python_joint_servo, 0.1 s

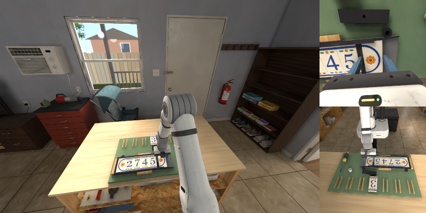R joints -5 34 120 0 26 7, 504 42 31, -1 0 -100, -3 -100 0, 61. Torso joints 531. Camera 14 136 749, 87 -14 -48, -16 -99 0
arm.servo_j([-0.094, 0.592, 2.103, 0.001, 0.459, 0.122])
arm.gripper.move(0.061)
torso.move(0.531)

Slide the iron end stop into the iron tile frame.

arm.servo_j([-0.096, 0.543, 2.104, -0.004, 0.499, 0.103])
